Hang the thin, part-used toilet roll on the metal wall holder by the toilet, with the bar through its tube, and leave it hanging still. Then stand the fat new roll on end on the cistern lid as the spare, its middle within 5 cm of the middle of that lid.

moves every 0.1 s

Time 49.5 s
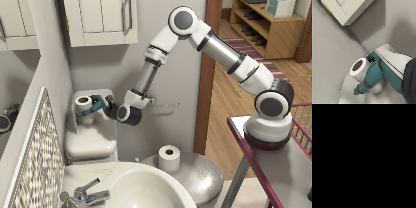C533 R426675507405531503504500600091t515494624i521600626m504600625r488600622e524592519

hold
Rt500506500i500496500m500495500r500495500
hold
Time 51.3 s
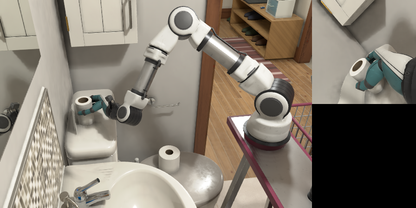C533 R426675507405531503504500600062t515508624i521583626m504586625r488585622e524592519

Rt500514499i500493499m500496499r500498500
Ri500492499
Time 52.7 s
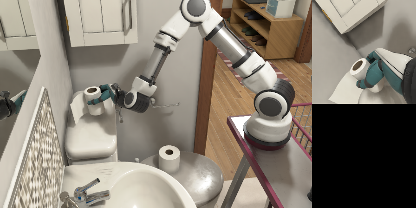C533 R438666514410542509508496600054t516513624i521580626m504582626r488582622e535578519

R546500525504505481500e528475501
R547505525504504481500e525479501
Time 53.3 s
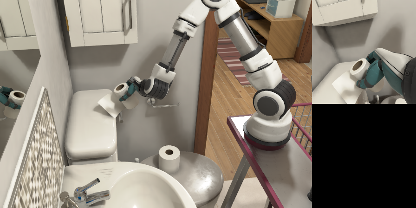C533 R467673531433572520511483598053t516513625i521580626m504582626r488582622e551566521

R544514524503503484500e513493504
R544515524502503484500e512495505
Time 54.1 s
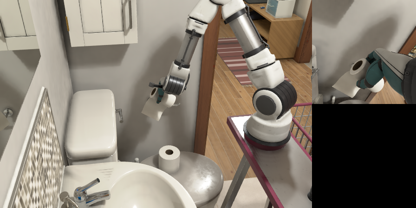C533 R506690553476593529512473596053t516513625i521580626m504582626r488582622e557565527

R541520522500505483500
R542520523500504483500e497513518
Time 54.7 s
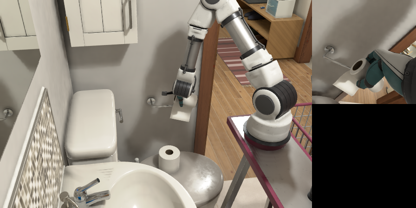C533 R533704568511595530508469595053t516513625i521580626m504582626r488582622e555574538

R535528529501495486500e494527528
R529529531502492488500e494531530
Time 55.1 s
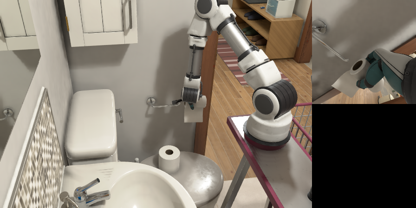C533 R545717582525591534492467594053t516513625i521580626m504582626r488582622e553586550

R504520523502495497500
R502513517
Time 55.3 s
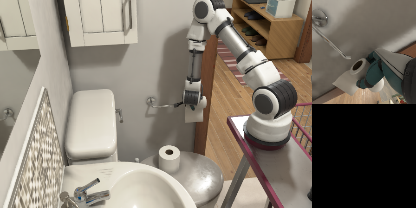C533 R546722587527589536488466593053t516513625i521580626m504582626r488582622e552591554

R501506510
R500501503
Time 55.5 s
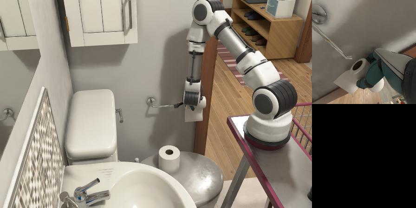C533 R546724590526589536487466593053t516513625i521580626m504582626r488582622e552593556

hold
hold
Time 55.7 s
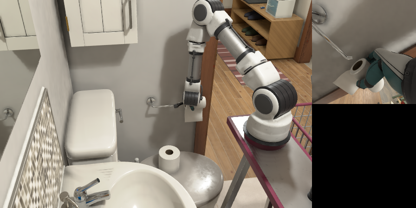C533 R546724590526589536487466593053t516513625i521580626m504582626r488582622e552593556

hold
hold
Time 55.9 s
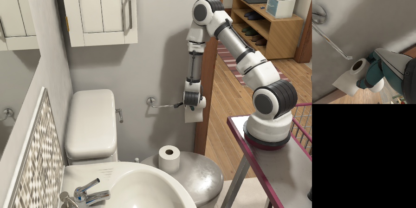C533 R546724590526589536487466593053t516513625i521580626m504582626r488582622e552593556

hold
R500499499
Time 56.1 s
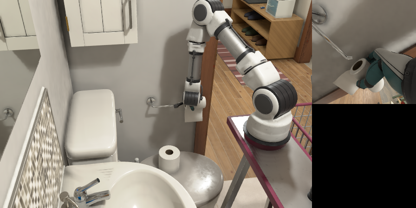C533 R546724590526589536487466593053t516513625i521580626m504582626r488582622e552593556

hold
hold
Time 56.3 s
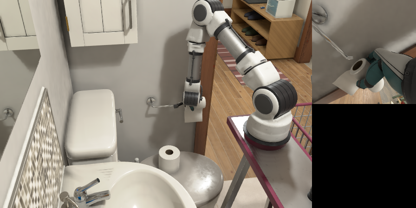C533 R546725590526589536487466593053t516513624i521580626m504582625r488582622e551594556

Rt499513498i499492499m500496499r500497500
hold
R499498499
R493497498500499500500
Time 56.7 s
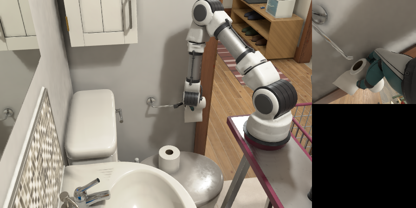C533 R545725590526589536487466593053t515513624i520580625m504582625r487582622e551593556

R486496497500498500500
R483497497500498500500
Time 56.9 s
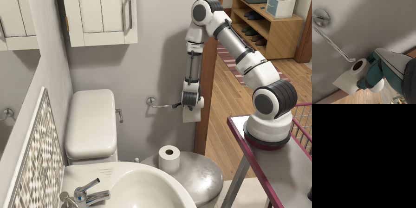C533 R542724589526589537486466593053t515513624i520579625m504582625r487581622e550593555

R482498496500498500500
R480498496e493502497
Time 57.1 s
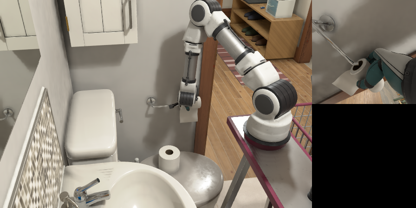C533 R538724589525589537485466593053t515513624i520579625m504582625r487581622e548593553

R477498495e492503496
R470498495e488504493
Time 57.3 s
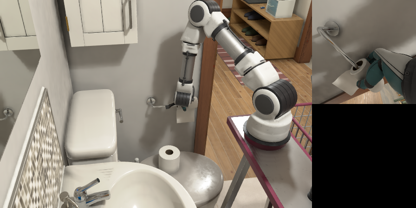C533 R533724588525589537485466593053t515513624i520579625m504582625r487581622e547594552

R466498493e486505491
R466498494
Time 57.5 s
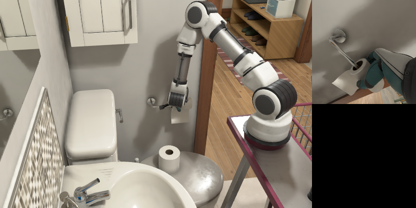C533 R526724586525589537484466593053t515513624i520579625m504582625r487581622e544595550

R466498494
R465498493
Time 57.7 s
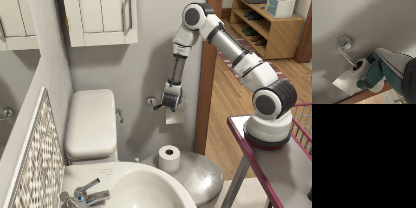C533 R520724586525589537485466593053t515513624i520579625m504582625r487581622e541596548

R469499494e488508494
R479503496
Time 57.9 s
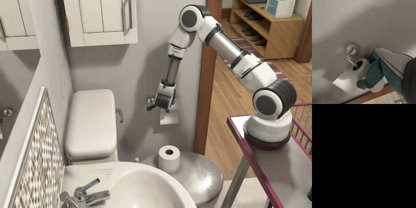C533 R511724584525589537484466593053t515513624i520579625m504582625r487581622e538597546

R487506498500500501500
R494508498
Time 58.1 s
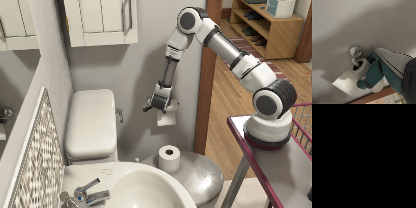C533 R508726584525589537485466593053t515513624i520579625m504582625r487581622e536599546

R498508499
R500504499
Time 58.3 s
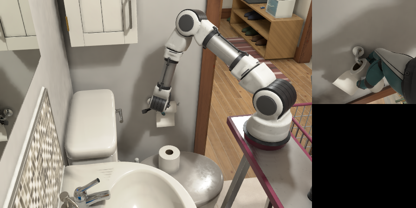C533 R507728583525590537485466593053t515513624i520579625m504582625r487581622e535601546

hold
hold
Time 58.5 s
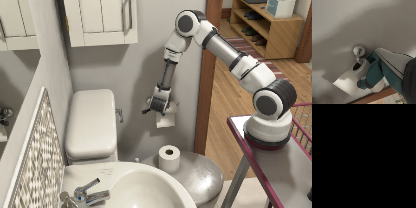C533 R507728583525590537485466593052t515513624i520580625m504582625r487582622e535602546

hold
Rt500508500i500495500m500498500r500498500
Rt500502500i500499500m500499500r500499500
Rt500498500i500502500m500502500r500502500
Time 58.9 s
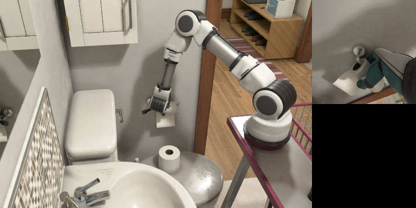C533 R507728583525590537485466593053t515512624i520580626m504582625r487582622e535602546

Rt500497500i500504500m500504500r500504500
Rt500494500i500507500m500507500r500507500
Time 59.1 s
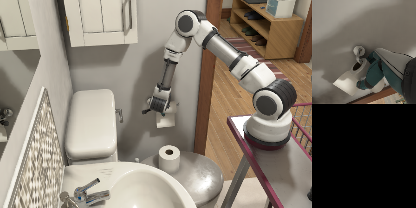C533 R507729583525590537485466593057t515511624i520582626m504584625r487584622e535602547

Rt500487500i500513500m500511500r500511500
Rt500490500i500510500m500507500r500508500
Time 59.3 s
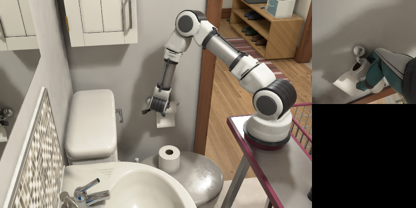C533 R507729583525590537485466593068t515506624i520588626m504589625r487589622e535602547

Rt500494500i500505500m500504500
hold
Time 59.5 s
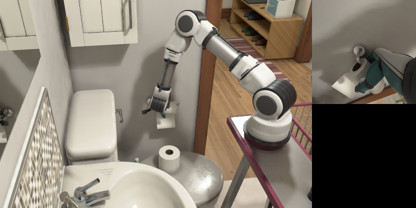C533 R507729583525590537485466593078t515500624i520594626m504593625r487593622e535602547

Rt500501500
R501496498i501500500
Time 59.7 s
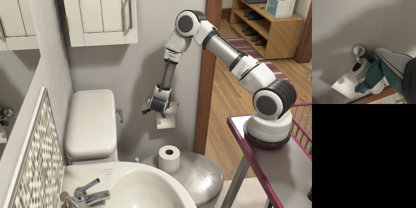C533 R507729583525590537485466593078t515500624i520593626m504593625r487594622e535602547

R500489494501500501500
R500481487503501503500
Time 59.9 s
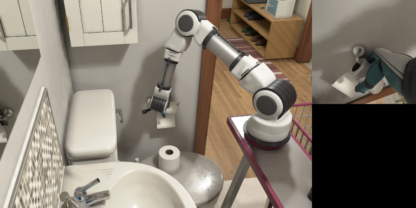C533 R507727582524590537485466593078t515500624i521593626m504593625r487594622e535600546

R503474478505503507500e502484489
R508474470505506511500
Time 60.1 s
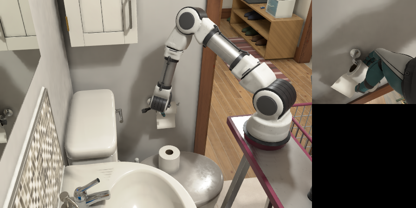C533 R507722578521589540488462592078t515500624i521593626m504593625r487594622e535597543

R515484463504508515500
R520495458502509518500
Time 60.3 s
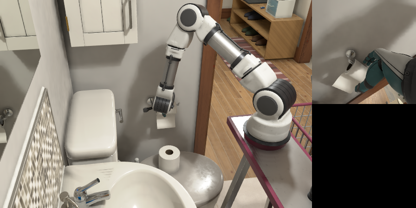C533 R510718570513590542498458591078t515500624i521593626m504593625r487594622e535594540

R521506461498509518500e497504500
R518516466494509516500e498512509
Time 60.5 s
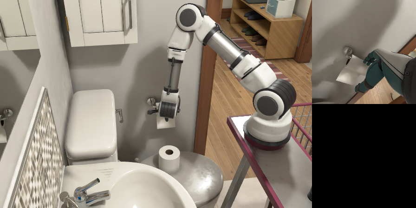C533 R513719564505591541507459591078t515500624i521593626m504593625r487594622e534594540

R516530477491508514500e497523517
R516541486490508513500e497532523
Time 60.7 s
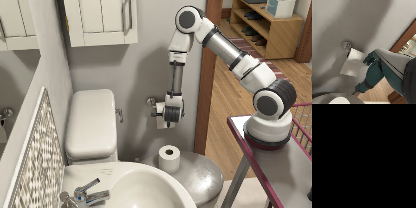C533 R517726556495594534519467592078t515500624i521593626m504593625r487594622e534599543

R517546493490508513500e499538527
R516545496491507512500e502540527
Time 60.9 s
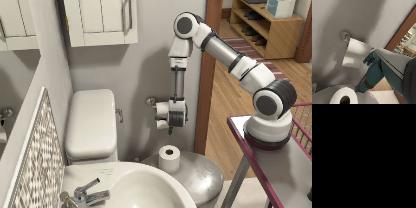C533 R520736555488595528527476593078t515500624i521593626m504593625r487594622e533607548

R515546498490506511500e506541528
R513543499491506511500e509540527
